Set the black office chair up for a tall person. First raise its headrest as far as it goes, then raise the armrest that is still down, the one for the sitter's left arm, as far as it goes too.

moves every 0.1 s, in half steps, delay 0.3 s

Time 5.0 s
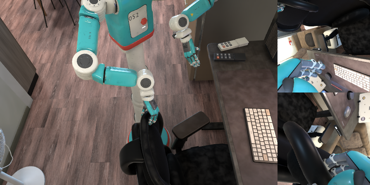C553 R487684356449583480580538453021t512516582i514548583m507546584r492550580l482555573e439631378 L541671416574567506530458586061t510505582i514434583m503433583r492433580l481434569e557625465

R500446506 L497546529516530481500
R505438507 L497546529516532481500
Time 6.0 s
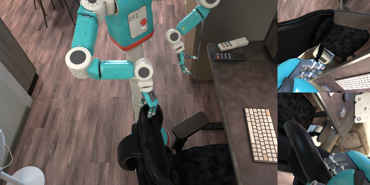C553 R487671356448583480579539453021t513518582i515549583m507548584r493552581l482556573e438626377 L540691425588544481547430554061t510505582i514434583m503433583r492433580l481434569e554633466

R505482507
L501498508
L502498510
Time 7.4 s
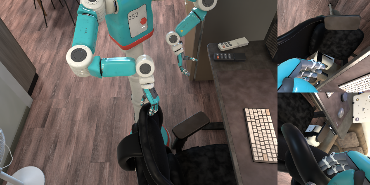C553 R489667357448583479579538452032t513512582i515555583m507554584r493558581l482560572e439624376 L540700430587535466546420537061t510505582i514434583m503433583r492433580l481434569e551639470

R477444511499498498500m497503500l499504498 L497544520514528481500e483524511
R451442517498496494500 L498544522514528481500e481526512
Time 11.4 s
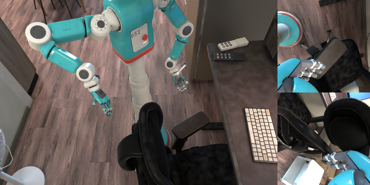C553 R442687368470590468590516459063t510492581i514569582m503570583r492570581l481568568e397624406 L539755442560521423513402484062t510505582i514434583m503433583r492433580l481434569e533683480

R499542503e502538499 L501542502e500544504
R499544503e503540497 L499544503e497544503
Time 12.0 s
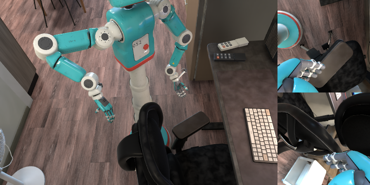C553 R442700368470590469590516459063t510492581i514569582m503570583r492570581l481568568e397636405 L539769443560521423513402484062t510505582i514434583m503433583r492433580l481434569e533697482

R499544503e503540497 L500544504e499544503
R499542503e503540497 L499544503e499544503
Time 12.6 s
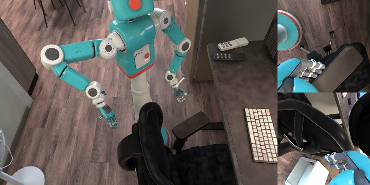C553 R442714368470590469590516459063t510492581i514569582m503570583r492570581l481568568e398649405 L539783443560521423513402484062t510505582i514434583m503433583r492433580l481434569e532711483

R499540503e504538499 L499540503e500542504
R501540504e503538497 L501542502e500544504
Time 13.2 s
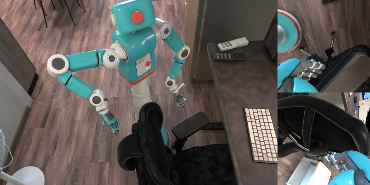C553 R442728368470590469590516459063t510492581i514569582m503570583r492570581l481568568e399661404 L539796443560521423513402484061t510505582i514434583m503433583r492433580l481434569e532725484

R501538504e506534498 L501540502e500542506
R501532504e507530502 L501532502e506540510
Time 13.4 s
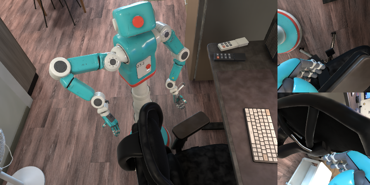C553 R442732368470590468590516459063t510492581i514569582m503570583r492570581l481568568e400665404 L539801443560521423513402484062t510505582i514434583m503433583r492433580l481434569e532730484

R501524504e505522502 L501524502e506530510
R499514503e504512500 L501516502e500520506
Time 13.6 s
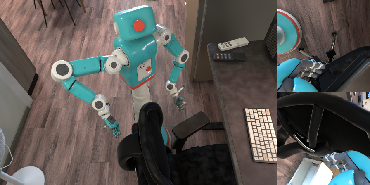C553 R442737368470590469590516459063t510492581i514569582m503570583r492570581l481568568e400669404 L539805443560521423513402484062t510505582i514434583m503433583r492433580l481434569e532734485

R499506503e503504497 Le495508504
hold
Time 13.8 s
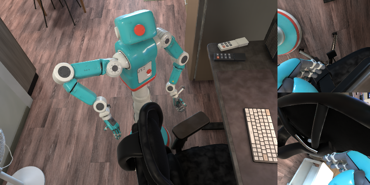C553 R443740368470590469590516459063t510492581i514569582m503570583r492570581l481568568e401671404 L539808443560521423513402483062t510505582i514434583m503433583r492433580l481434569e533738486

hold
hold
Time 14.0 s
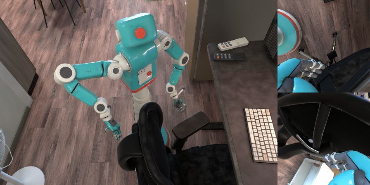C553 R442741368470590469590516459063t510492581i514569582m503570583r492570581l481568568e401671405 L539810443560521423513402484062t510505582i514434583m503433583r492433580l481434569e532739487

L516508487
L535516469t500494500i500505500m500505500r500505500l500504502
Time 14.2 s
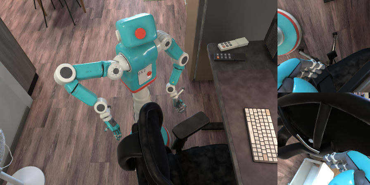C553 R442741368470590469590516459063t510492581i514569582m503570583r492570581l481568568e401671404 L539810443560521423513402484062t510505582i514434583m503433583r492433580l481434569e532739487

L547518456
L547514451t500494500i500505500m500505500r500505500l500504502
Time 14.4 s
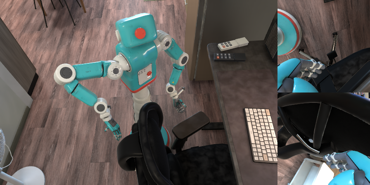C553 R442741368470590469590516459063t510492581i514569582m503570583r492570581l481568568e401671404 L539810442560521423513402483062t510505582i514434583m503433583r492433580l481434569e532739486

L542508453t500494500i500505500m500505500r500505500l500504502
L534502461t500494500i500505500m500505500r500505500l500505501
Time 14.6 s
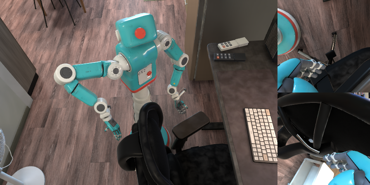C553 R442741368470590469590516459063t510492581i514569582m503570583r492570581l481568568e401671404 L544812438560521423513402484056t510502582i514437583m503436583r492436580l481436570e532740482

L523500471t500494500i500505500m500505500r500505500l501505501
L516500481t500495500i500505500m500505500r500505500l500505500
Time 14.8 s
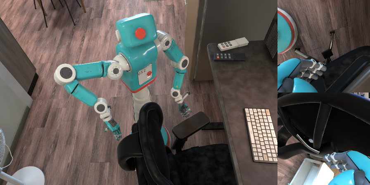C553 R443741368470590469590516459063t510492581i514569582m503570583r492570581l481568568e401671404 L549813433560521423513402484050t510498582i514439583m503439583r492438580l481438571e532741477

Lt500495500i500505500m500505500r500505500l501500500
L504498499t500495500i500505500m500505500r500505500l500500501
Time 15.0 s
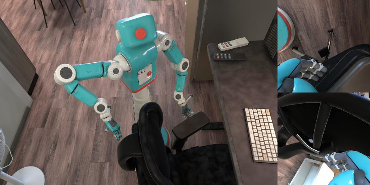C553 R442741368470590469590516459063t510492581i514569582m503570583r492570581l481568568e401671404 L552813429560521423513402484042t510495582i514443583m503442583r492442580l481442572e532741474

Lt500496500i500500499m500505500r500505500
Lt500496500m500500499r500499500
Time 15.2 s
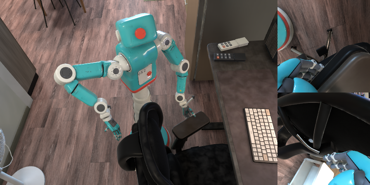C553 R442741368470590468590516459063t510492581i514569582m503570583r492570581l481568568e401671404 L553813427560521423513402483037t510492582i514446583m503445583r492445580l482443572e531741473

Lt501491498i500506499m500503499r500501500l500501500
Lt503471489i500518497m500509498r500504499l500502501
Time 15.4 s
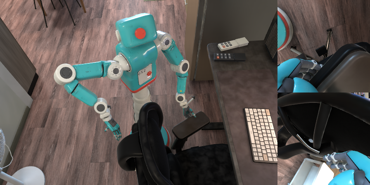C553 R442741368470590469590516459063t510492581i514569582m503570583r492570581l481568568e401671404 L553813427560521423513402483033t510489582i514446583m503446583r492446580l482440571e531741473

Lt506458474i499527492m500516496r500508499l500504501
Lt507457469i499529490m500517495r500509499l500506502
L502492499t507457468i500530488m501518494l500505501
L500482500i502531488l501507502
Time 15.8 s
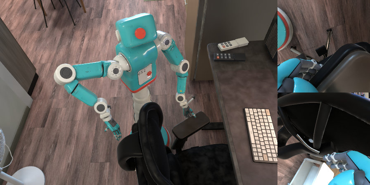C553 R442741368470590469590516459063t510492581i514569582m503570583r492570581l481568568e401671404 L553813427560521423513402483030t510486582i514447582m503447583r492446580l482438571e531741473

L502466499m501520493r501510498
L501454502t508460468i499532488m500520493r501508499l500507502
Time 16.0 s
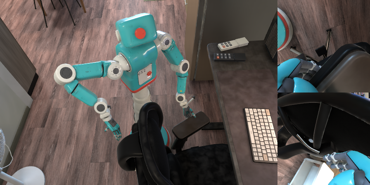C553 R442741368470590469590516459063t510492581i514569582m503570583r492570581l481568568e401671404 L553813427560521423513402483028t510485582i513447582m502447583r491446580l481439571e532741473

L501446502r501508499l500502501
L499436503498498501500
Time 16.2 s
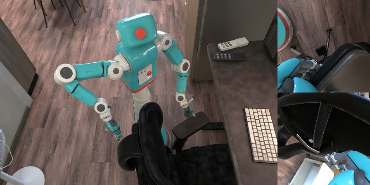C553 R443741368470590469590516459063t510492581i514569582m503570583r492570581l481568568e401671404 L553812427560521423513402483028t510483581i514445582m503445583r491444581l482437571e534740475

L499442503
L500454504t507462469r500508499l500503501
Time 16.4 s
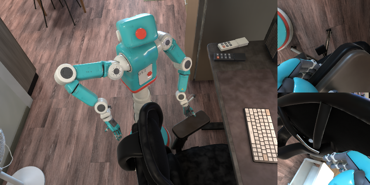C553 R443741368470590468590516459063t510492581i514569582m503570583r492570581l481568568e401671405 L553807427560521423513402483028t510482581i514444582m503444583r492443581l482437570e538737478

L500466504
L500474504
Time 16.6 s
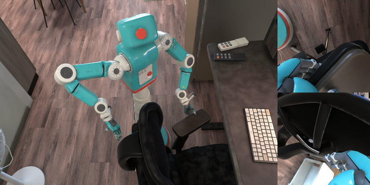C553 R443741368470590468590516459063t510492581i514569582m503570583r492570581l481568568e401671405 L553801427560521423513402484028t510481580i514443582m503443583r492442580l482434569e541734481

hold
L499488503
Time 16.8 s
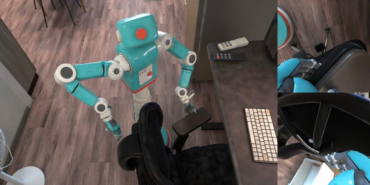C553 R443741368470590468590516459063t510492581i514569582m503570583r492570581l481568568e401671405 L553798427560521423513402484028t510481580i514443582m503443583r492442580l482434569e543732482

Lr501508500
hold
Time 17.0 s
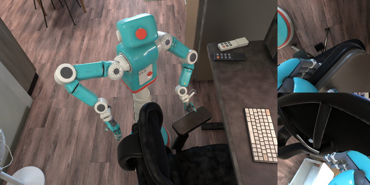C553 R443741368470590469590516459063t510492581i514569582m503570583r492570581l481568568e401671405 L553797427560521423513402484028t510480580i514442582m503442583r492441580l482433568e543732482

hold
L497504508t503478489i499520498m500513498r500505500l500502501
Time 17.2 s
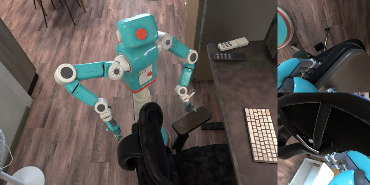C553 R443741368470590469590516459063t510492581i514569582m503570583r492570581l481568568e401671405 L553797427560520423512402484028t510479580i514441582m503441583r492440580l482432568e543732482

L492504512t500501500i500501500m500501500r500501500l500501500
L491500514t500501500i500497500m500497500r500497500l500498499
L491500514t500502499i500494500m500495500r500494500l500496498
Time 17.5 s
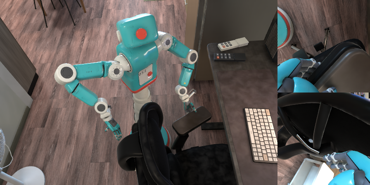C553 R443741368470590468590516459063t510492581i514569582m503570583r492570581l481568568e401671405 L553797427560520423512402484028t510479580i514441582m503441583r492440580l482432568e543732482

L488504520t500514500i500491500m500489499r500492500
L482508526t500530499i500492500r500492500l499499499
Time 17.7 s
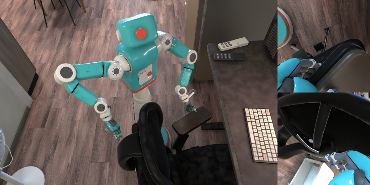C553 R442741368470590469590516459063t510492581i514569582m503570583r492570581l481568568e401671405 L553797428561520423512402485031t510482581i514441582m502441583r492440580l482434569e542732483

L471506542t500525500m500494500
L458502556t500513499m500499500l499501501
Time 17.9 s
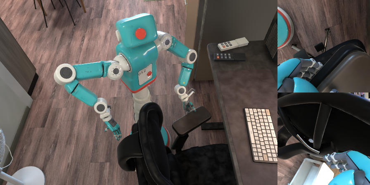C553 R442741368470590468590516459063t510492581i514569582m503570583r492570581l481568568e401671405 L552797429561520423513402484036t510483581i514437582m502438583r492436580l482431567e542732484

L452500562
L453500562
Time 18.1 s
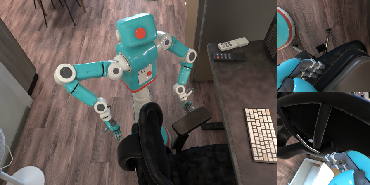C553 R442741368470590469590516459063t510492581i514569582m503570583r492570581l481568568e401671404 L550798432561520423513402484061t510502582i514430582m502430583r492431580l482431567e541732486

L463500549
L477498533
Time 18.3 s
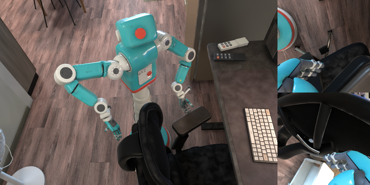C553 R442741368470590469590516459063t510492581i514569582m503570583r492570581l481568568e401671404 L545798438561521423513402484064t510508581i514430582m502430583r492429580l481431567e540732490

L490498517
L496500506
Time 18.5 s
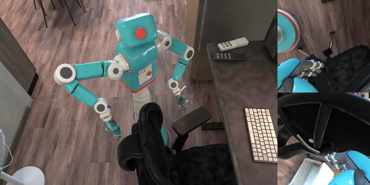C553 R442741368470590469590516459063t510492581i514569582m503570583r492570581l481568568e401671404 L540798444560521423513402484064t510508581i514430582m502430583r492429580l481431568e539732493

hold
hold
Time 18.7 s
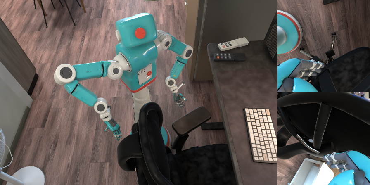C553 R442741368470590469590516459063t510492581i514569582m503570583r492570581l481568568e401671404 L538798447561521423513402484064t510508581i514430582m502430583r492429580l481431568e538732494

hold
hold
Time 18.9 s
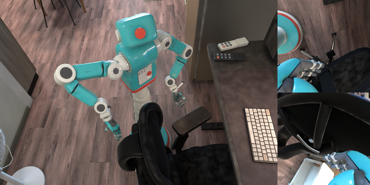C553 R442741368470590469590516459063t510492581i514569582m503570583r492570581l481568568e401671404 L538798447561521423513402484064t510508581i514430582m502430583r492429580l481431568e538732494

hold
L500500500
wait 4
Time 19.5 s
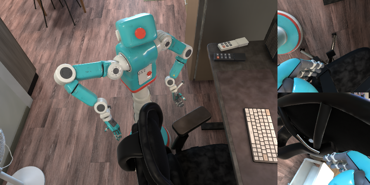C553 R442741368470590469590516459063t510492581i514569582m503570583r492570581l481568568e401671404 L538798446561521423513402484064t510508581i514430582m502430583r492429580l481431568e538732494

hold
hold
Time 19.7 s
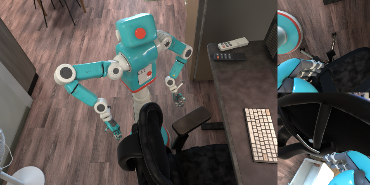C553 R442741368470590469590516459063t510492581i514569582m503570583r492570581l481568568e401671404 L538798446561521423513402484064t510508581i514430582m502430583r492429580l481431568e538732494

hold
hold
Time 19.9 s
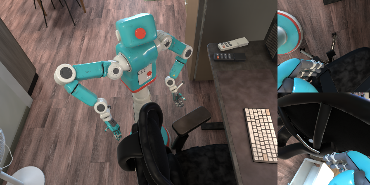C553 R442741368470590469590516459063t510492581i514569582m503570583r492570581l481568568e401671404 L538798446561521423513402484064t510508581i514430582m502430583r492429580l481431568e538732494

hold
hold
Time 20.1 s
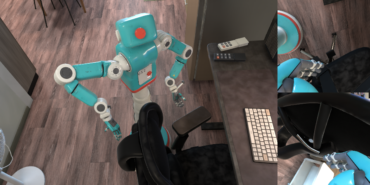C553 R442741368470590469590516459063t510492581i514569582m503570583r492570581l481568568e401671404 L538798446561521423513402484064t510508581i514430582m502430583r492429580l481431568e538732494

hold
hold
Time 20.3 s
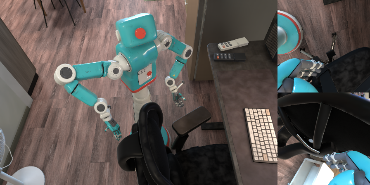C553 R442741368470590469590516459063t510492581i514569582m503570583r492570581l481568568e401671404 L538798446561521423513402484064t510508581i514430582m502430583r492429580l481431568e538732494

done
